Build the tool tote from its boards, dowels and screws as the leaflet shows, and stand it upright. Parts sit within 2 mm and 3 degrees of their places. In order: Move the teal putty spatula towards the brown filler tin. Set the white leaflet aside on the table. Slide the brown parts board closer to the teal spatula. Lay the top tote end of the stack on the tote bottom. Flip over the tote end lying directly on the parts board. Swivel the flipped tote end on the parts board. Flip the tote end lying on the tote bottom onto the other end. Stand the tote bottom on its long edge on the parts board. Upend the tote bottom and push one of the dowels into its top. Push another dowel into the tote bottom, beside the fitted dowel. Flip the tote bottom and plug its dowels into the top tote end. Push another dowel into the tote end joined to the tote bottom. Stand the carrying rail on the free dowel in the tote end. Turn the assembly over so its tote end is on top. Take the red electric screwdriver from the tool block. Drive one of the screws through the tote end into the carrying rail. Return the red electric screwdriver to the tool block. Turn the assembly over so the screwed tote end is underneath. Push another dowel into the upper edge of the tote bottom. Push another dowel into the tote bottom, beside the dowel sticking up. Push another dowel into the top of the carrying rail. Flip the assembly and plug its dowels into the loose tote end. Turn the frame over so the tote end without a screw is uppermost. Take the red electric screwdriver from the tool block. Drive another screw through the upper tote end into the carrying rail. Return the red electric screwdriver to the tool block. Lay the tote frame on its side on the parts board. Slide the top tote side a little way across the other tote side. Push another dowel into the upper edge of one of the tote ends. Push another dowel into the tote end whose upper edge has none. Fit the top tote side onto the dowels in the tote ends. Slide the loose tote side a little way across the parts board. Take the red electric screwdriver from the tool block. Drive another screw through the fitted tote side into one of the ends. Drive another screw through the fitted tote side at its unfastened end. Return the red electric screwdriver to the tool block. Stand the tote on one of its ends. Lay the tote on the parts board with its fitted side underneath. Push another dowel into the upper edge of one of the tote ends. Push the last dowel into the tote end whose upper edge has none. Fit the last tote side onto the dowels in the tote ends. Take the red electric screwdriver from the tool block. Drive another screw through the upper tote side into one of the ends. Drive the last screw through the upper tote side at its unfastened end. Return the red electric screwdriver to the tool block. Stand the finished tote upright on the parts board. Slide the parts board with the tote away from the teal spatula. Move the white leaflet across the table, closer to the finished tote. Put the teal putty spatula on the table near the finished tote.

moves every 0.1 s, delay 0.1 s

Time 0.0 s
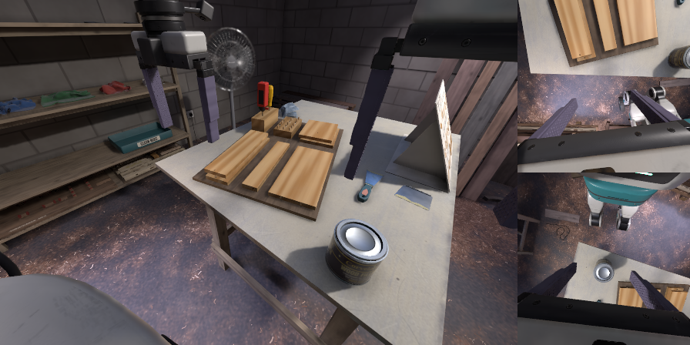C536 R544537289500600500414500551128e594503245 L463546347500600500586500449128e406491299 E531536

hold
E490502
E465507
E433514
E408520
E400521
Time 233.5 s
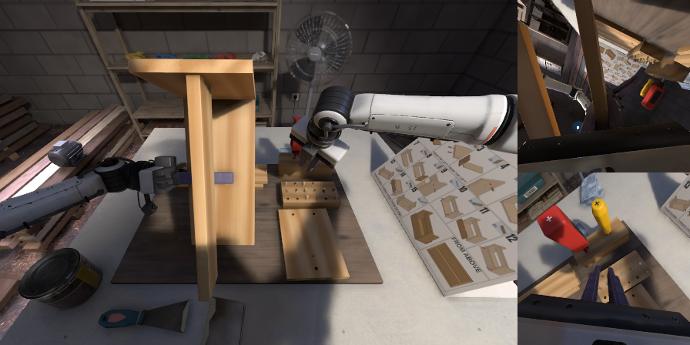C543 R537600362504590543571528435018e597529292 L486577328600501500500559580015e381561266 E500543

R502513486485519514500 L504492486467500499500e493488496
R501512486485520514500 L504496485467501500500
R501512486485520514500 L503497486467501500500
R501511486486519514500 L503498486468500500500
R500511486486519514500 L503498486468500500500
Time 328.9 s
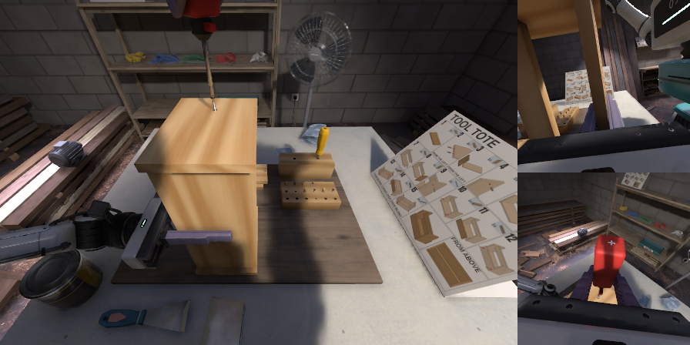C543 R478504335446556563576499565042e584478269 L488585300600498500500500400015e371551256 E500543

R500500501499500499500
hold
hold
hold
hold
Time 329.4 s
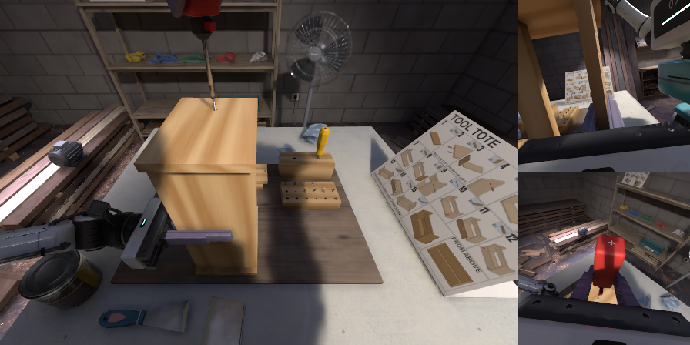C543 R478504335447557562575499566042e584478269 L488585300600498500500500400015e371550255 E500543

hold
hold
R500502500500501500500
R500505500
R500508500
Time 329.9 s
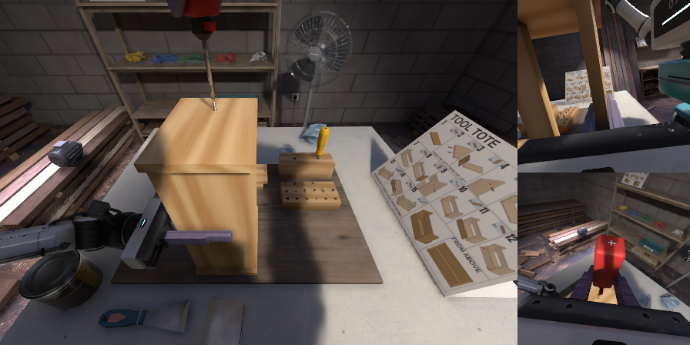C543 R478504335447557563576499565042e584478269 L488585300600498500500500400015e371550255 E500543

R501511501499500499500
R501514501
R500517501
R500520501
R500522502 L500499501
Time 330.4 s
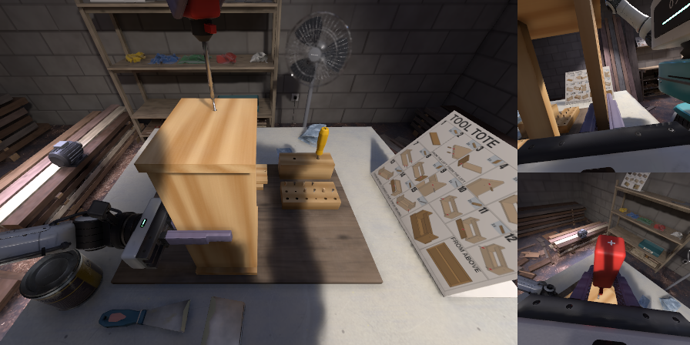C543 R478504335446555563575499566042e585479269 L488585300600498500500500400015e371551256 E500543

R500523503
R499524503
R499525503
R499525503
R499526504
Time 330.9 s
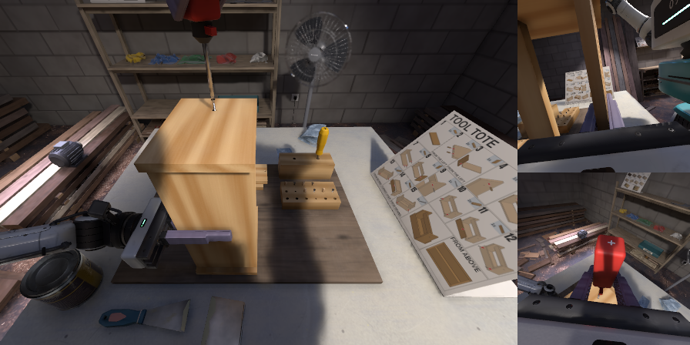C542 R478504335445554564575499566042e586479269 L487585300600498500500500400015e371551256 E500543

hold
hold
R499526504
hold
R499525504
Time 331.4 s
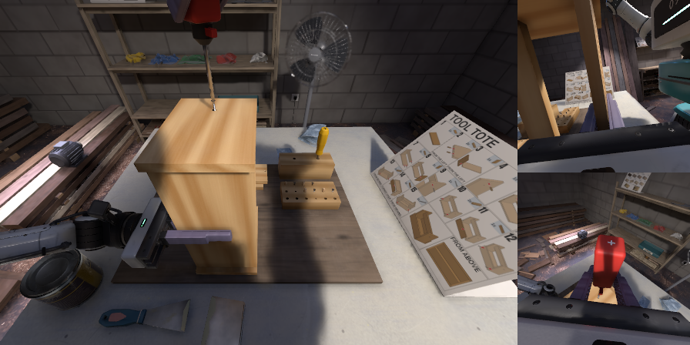C542 R478505335445554564575499566042e586479269 L487585300600498500500500400015e371551256 E500543

hold
R499525504
hold
R499525504
hold
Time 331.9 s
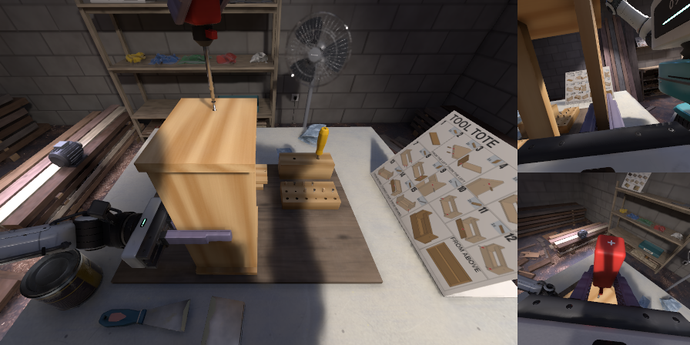C542 R478505335445555564575499566042e586479269 L488585300600498500500500400015e371551256 E500543

R499525504
R499525504
hold
R499525504
R499525504
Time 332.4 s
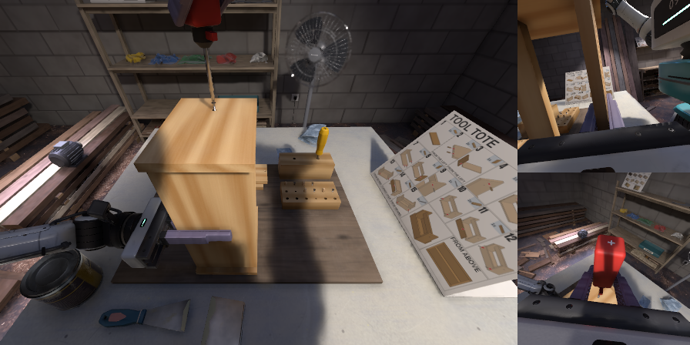C542 R478506335445555563575499566042e586479269 L488585300600498500500500400015e371551256 E500543

R499525504
R499525504
hold
R499525504
R499526504
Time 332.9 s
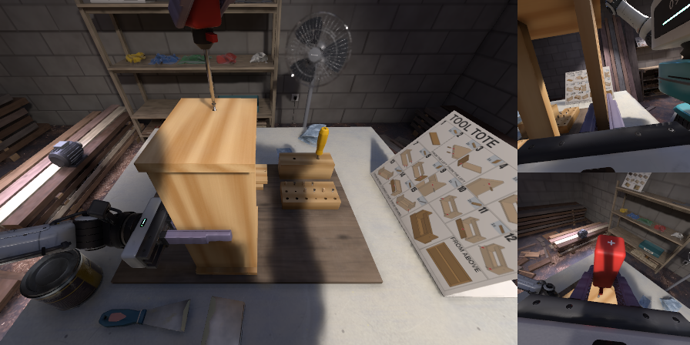C542 R478506335445555563575499566042e586479269 L488585300600498500500500400015e371551256 E500543

hold
hold
hold
R499525504
R499526504
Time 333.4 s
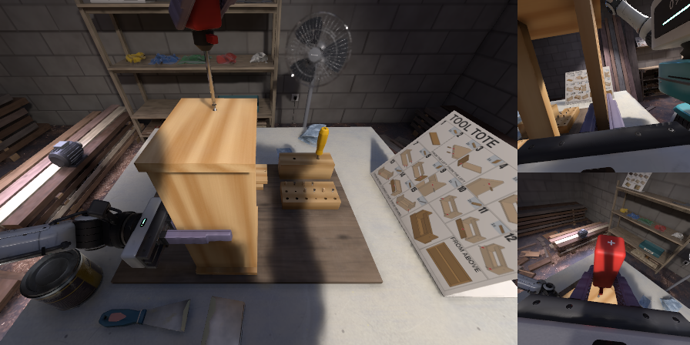C542 R478507335445555563575499566042e586479269 L487585300600498500500500400015e371551256 E500543

hold
hold
hold
hold
R500525504
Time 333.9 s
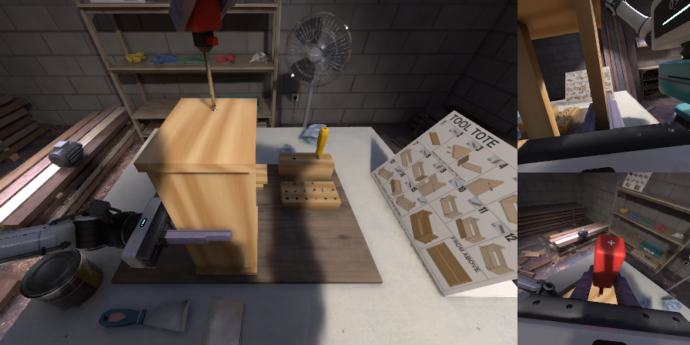C542 R478507335445555563575499566042e586479269 L487584300600498500500500400015e371551256 E500543

R499525504
R500526504
hold
hold
hold
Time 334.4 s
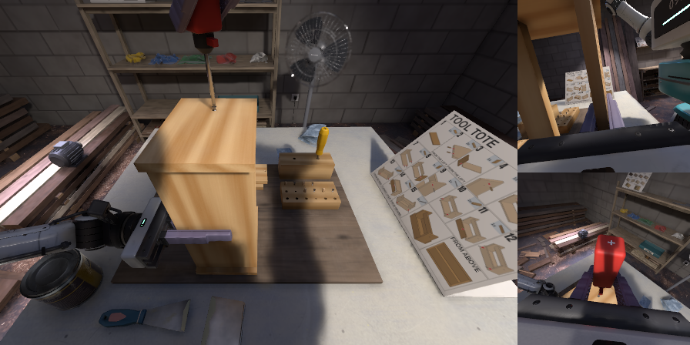C542 R478508335445554563575498567042e587480269 L488584300600498500500500400015e371551256 E500543

R499526504
hold
R499526504
hold
R500526505
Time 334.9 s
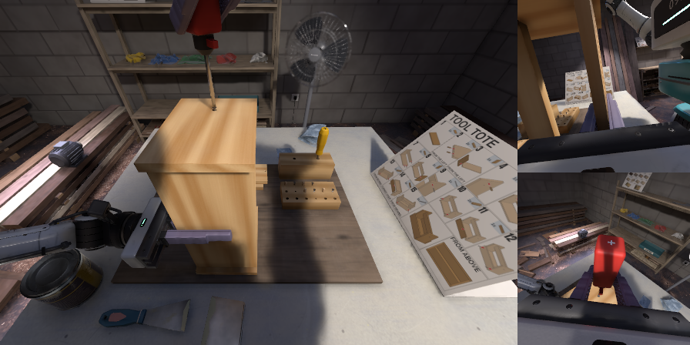C542 R478508335445554563575498566042e586480269 L487584300600498500500500400015e371551256 E500543

hold
R500526504
R499526504
hold
R499526505
